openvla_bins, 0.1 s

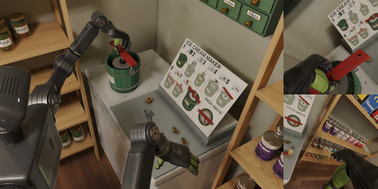R 112 236 826, 0 73 69, 100 -5 5, 96, tips 15 -12 123, 21 106 124, 4 106 125, -13 107 122, -28 104 102. L -99 -229 1319, 0 74 67, -89 31 -34, 31, tips 15 -22 124, 21 -68 126, 4 -68 125, -13 -68 122, -28 -65 110. Base. Camera 1852, 0 -73 -69

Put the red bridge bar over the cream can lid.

128 128 128 128 128 128 255 128 128 128 128 128 128 128 128 128 128 128 128 128 128 128 126 126 135 128 128 128 43 128 128 128 128 128 128 128 128 128 128 128 128 128 128 128 128 128 128
